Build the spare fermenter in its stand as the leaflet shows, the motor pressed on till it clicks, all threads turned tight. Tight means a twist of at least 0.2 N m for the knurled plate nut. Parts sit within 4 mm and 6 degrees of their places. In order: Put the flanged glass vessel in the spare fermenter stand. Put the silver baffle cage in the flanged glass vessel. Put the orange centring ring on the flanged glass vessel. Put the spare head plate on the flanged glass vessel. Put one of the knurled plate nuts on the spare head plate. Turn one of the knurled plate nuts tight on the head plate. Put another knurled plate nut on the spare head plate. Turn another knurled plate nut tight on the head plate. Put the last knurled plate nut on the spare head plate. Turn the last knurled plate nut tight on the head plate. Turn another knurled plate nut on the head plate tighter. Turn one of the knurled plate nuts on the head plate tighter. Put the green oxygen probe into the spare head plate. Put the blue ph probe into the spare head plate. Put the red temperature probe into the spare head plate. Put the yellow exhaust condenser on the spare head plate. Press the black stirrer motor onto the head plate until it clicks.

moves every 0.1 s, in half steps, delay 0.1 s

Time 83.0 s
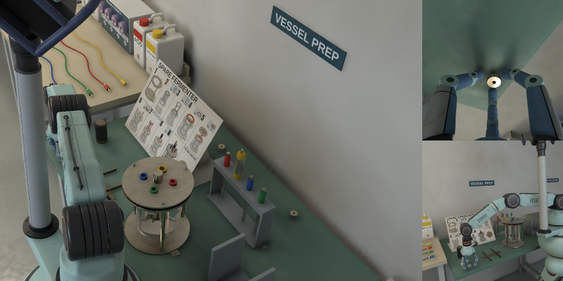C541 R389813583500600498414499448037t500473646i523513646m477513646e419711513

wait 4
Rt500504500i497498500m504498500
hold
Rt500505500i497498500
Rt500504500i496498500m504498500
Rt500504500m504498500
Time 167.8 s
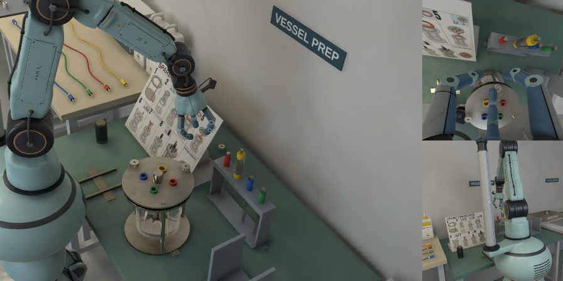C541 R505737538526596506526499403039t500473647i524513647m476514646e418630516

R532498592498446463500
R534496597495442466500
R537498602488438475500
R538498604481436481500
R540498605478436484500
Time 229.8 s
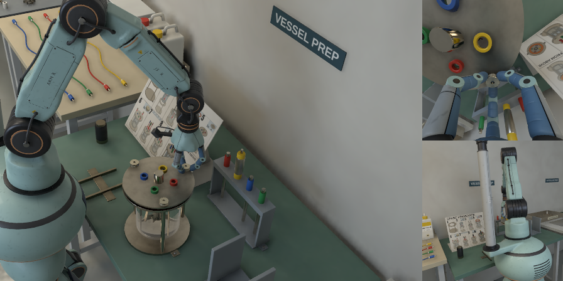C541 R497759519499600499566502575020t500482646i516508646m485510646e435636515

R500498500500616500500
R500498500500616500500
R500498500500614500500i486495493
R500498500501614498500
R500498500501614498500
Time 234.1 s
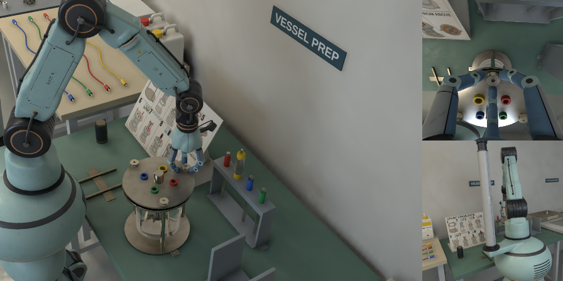C541 R497758519498600499510500400028t500478646i519511647m481511647e435636515

Rt500504500i500500499m504498500
Rt500502500m505498500
Rt500499500m505498500
Rm502499500
Rt500514494i482490491m515491491
Rt500525487i470483480m528484478
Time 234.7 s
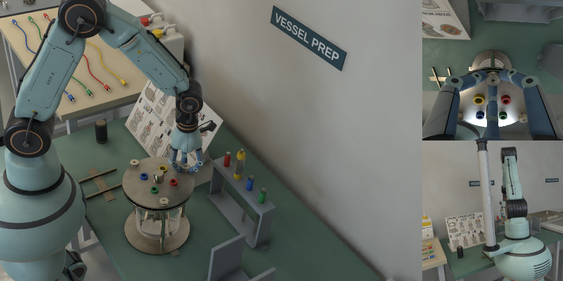C541 R496758519498600499510500400023t500480647i519511647m486508647e435636515

R499500502500504500500t500522488i472484481m526485480
R499500502500524500500t500524486i470481478m529484477
R499500504500548500500i469480477m529484477
R499500504500558500500t500527484i465479472m531481473
R501500503500558500500t500529481i459479466m532478469
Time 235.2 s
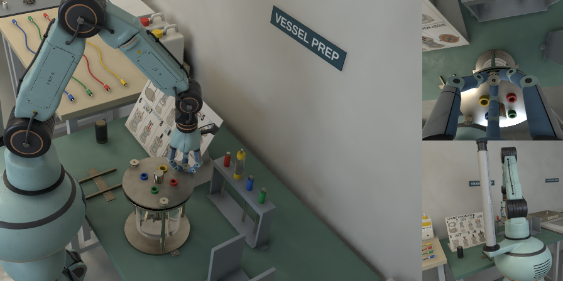C541 R496759519498600499486499401018t500483645i519508646m491509645e435636515

R501500503500560500500t500532478i456480462m533475465
R501498503500556500500t500527483i459486470m527475473
R501498503500534500500t500525485i458489472m523474476
R502498501500512500500t500528482i454490467m523471472
Rt501530479i451489461m526468467
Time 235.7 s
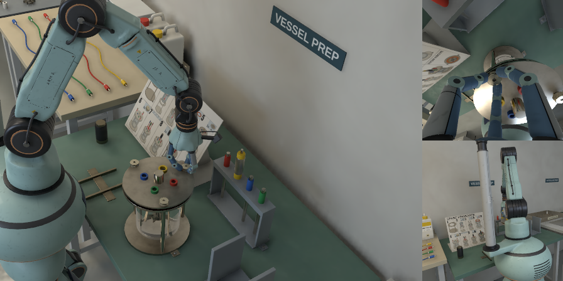C541 R496759520498600499446498416019t500484645i522502646m496513644e435636515

Rt501530479i450490461m525467467
Rt501524486i457489470m523473475
Rt500508496i485495494m508491494
Rt500499500i501500500m499500500
Rt500497500i502502500m497501500
Rt500495500i504503500m496502500
Rt500490501i505507500m486504501
Rt500490501i502510500m482502501
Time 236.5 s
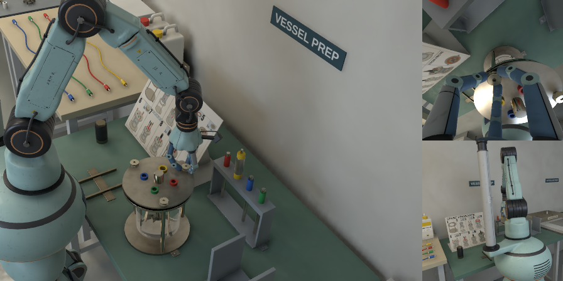C541 R496759520498600499446498416025t500481645i525504646m493516645e435636515

Rt500495501i498508501m486499502
R500500500500494500500m493497501
R501500498500462500500
R501500496500428500500
R501500496500414500500
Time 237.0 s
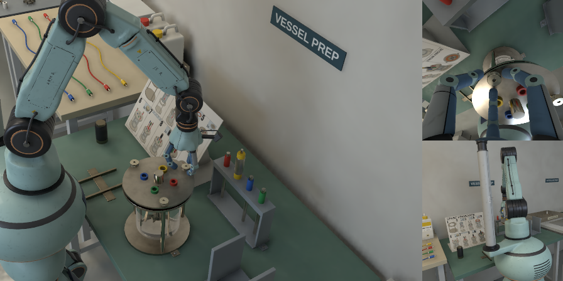C541 R496759520498600499456499410040t500473646i525513647m476515646e435636515

R501500498500418500500m500499500
R500500500500448500500t500499500
hold
hold
hold
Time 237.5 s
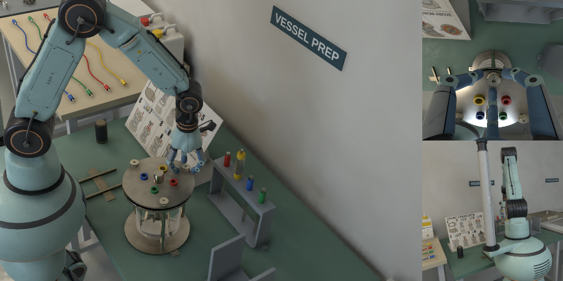C541 R496759519499600499511500401039t500472646i524513647m476514646e435636515

Rt500504500i494498499m504498500
hold
Rt500504500
Rt500504500i496497500m504498500
Rt500504500i496498500m504498500
Rt500504500i501500500m503498500
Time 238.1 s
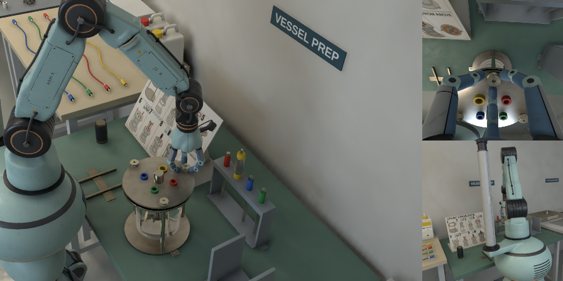C541 R497759519499600499510500401030t500477646i519511646m480512646e435636515

Rt500504500m504498500
Rt500504500m504498500
Rt500504500m504498500
Rt500499500m504497500
Rt500505498i493496497m506496497
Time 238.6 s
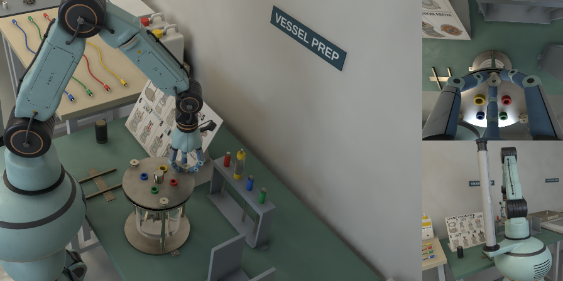C541 R496759519499600499510500401023t500482647i520512647m486509647e435636515

Rt500517491i479488488m520488487
Rt500521488i474485484m524486482
R500500500t500523487i472484482m527485480
R501500498500512500500t500525485i469481478m530483476
R500498500500536500500i470481479m529484478
R500498500500554500500i469481478m528484477
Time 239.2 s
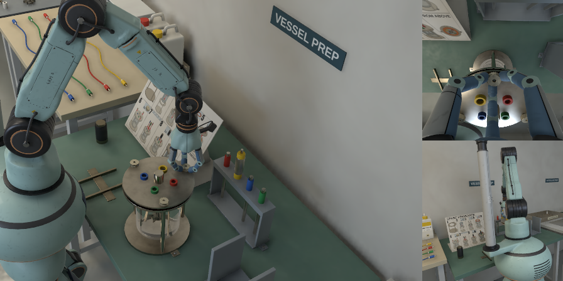C541 R496759519498600499503500400017t500484645i518510645m489507645e435636515

R500500500500560500500t500528482i464481473m530481473
R502498501500560500500t500531479i459482468m531478470
R504498501500560500500t500532477i456483465m530475467
R503498499500548500500i455485465m529473467
R503498497500524500500t500531478i454488465m527470468
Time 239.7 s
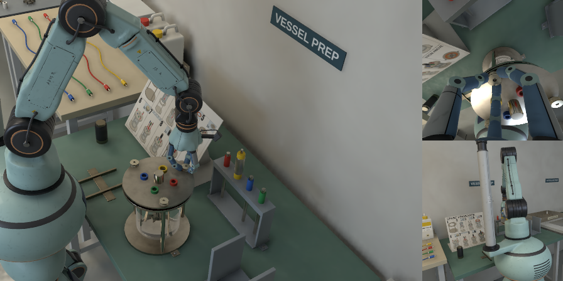C541 R496759520498600499451499413018t500486645i523503645m495513644e435636515

R503498497
Rt501530479i452491465m524468469
Rt501530479i452492465m524467468
Rt500517491i471494485m517484485
Rt500501500i500499500m501500500
Rt500498500i502501500m498501500
Rt500496500i503502500m496501500
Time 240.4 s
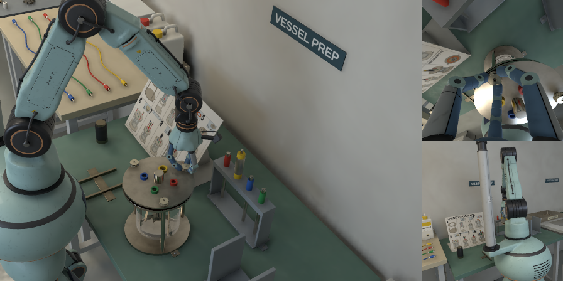C541 R496759520498600500446499416021t500484646i524502645m495515644e435636515

Rt500492499i505507500m488503500
Rt500491500i503509501m484501501
Rt500492501i498508501m486500502
Rt500496501i496505501m492498502
Rt500499501
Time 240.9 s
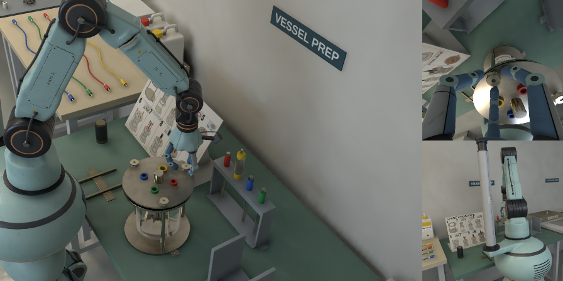C541 R496759520498600499446499416039t500473646i527511646m479516645e435636515

hold
Ri499501500
Rm499499500
hold
R500498500500492500500
R500492500500480500500
R500484500500464500500
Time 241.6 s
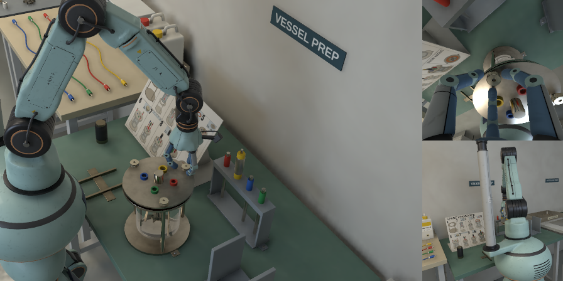C541 R496758520498600499450499414038t500473647i524513647m476513646e435636515

R498478499500446500500
R500476500500438500500
R500476500500436500500
R500480500500444500500
R500484500500460500500
